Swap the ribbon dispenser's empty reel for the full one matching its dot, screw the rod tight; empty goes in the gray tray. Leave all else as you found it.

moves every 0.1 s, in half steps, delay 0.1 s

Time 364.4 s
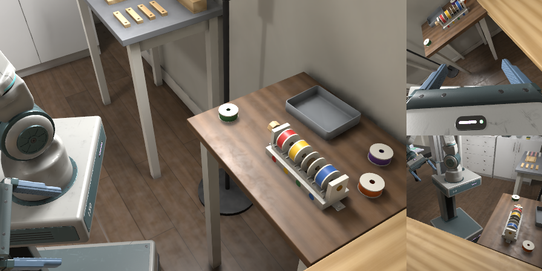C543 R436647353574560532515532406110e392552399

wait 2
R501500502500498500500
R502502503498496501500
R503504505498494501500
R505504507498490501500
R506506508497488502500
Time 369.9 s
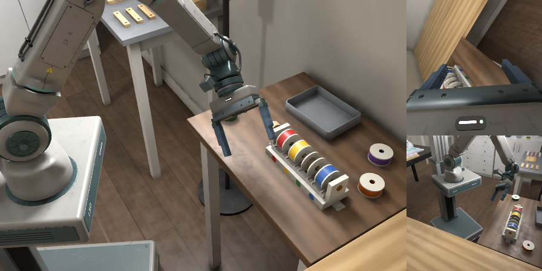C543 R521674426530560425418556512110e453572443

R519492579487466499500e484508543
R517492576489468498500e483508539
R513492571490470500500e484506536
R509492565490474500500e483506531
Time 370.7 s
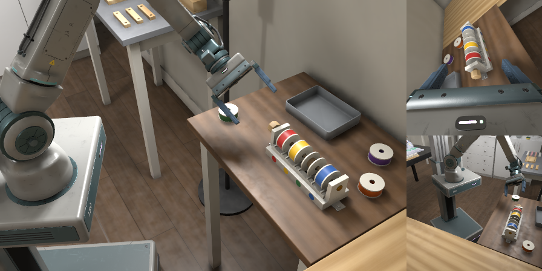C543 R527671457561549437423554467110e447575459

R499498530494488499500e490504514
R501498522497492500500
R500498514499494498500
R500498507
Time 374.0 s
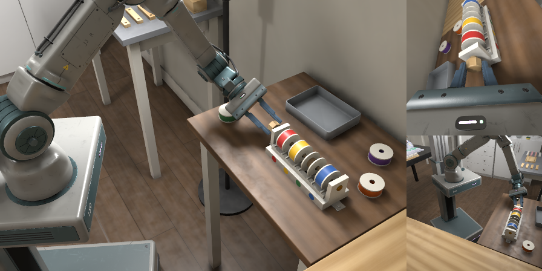C543 R540691457564548440423547457030e458591467

R499500498454500581500
R499500498450500586500
R499498498450500589500
R497498500448500590500
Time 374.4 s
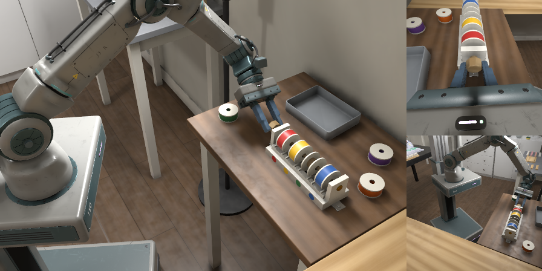C543 R539691457527552419417471453030e471606464

R497496500448498590500
R497496500455498578500
R498496501464498560500
R498498501478498535500
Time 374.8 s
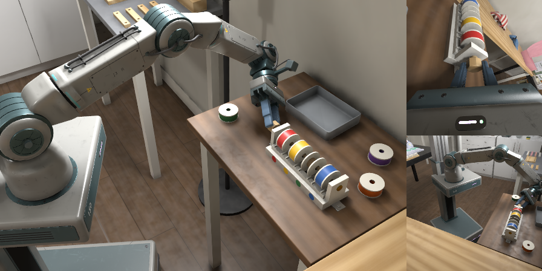C543 R539691456503533406448420471030e477625467

R500498503
hold
R500498503500500500500
hold
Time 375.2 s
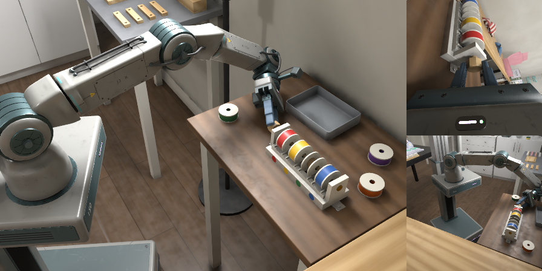C543 R539690456499524403462410478030e477632469

hold
R500502500519500465513
R502504499539498431500
R502502499552498410500
R504504499555500405500
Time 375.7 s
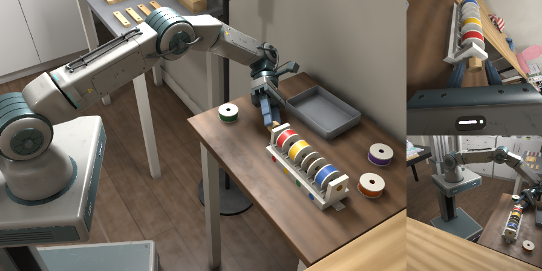C543 R539691456507536407442426467043e476621467

R506502501555500405500
R506500501555500408500
R504500502552498414500e437432518
R503500500549498419500
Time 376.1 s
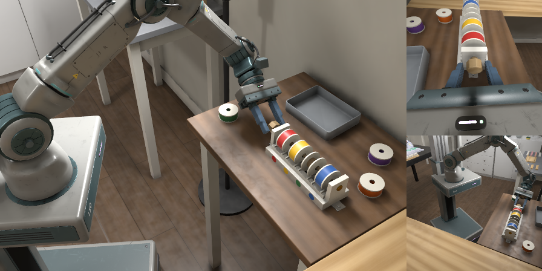C543 R540691456541554426413497450043e465597464

R504498502545500425500
R506498501543500429500
R503498500541500430500
R503498500543500429500
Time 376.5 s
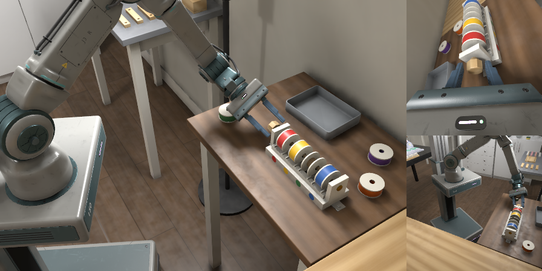C543 R541691456570543443430559459043e454592472

R504496499545500425500
R503496500537500438460
R501498502519500467460
R500498500500500500462
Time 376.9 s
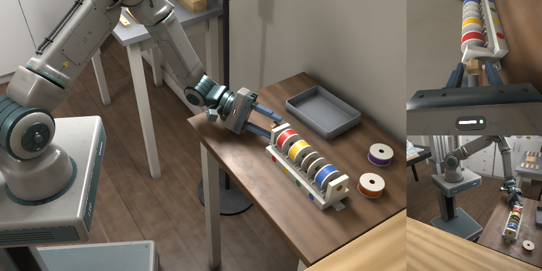C543 R542690456586519452470594483037e452601481

R499500498485500528500
R499502498473500548500
R499502498465502561500
R496502498461502566500e515466458
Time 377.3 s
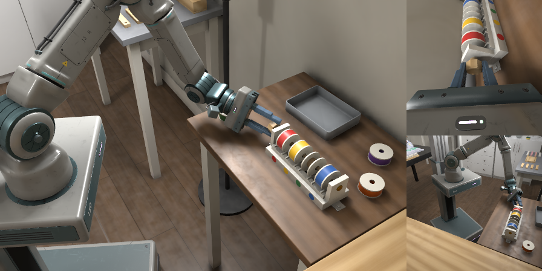C543 R542691456582528451456586475030e452597478

R496502498461500569500
R497502500461500569500e539490451
R496500498460500572500
R494500499456500577500
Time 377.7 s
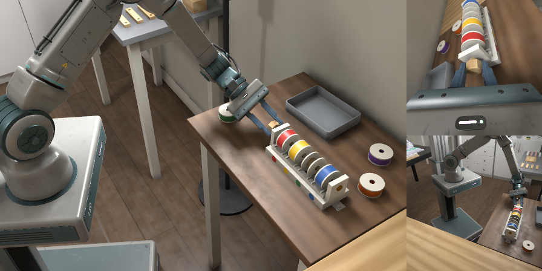C543 R541691456559550437419537454030e459593467

R494498499453500582500
R494498499450500586500
R494498499448500590500
R496496501447500591500
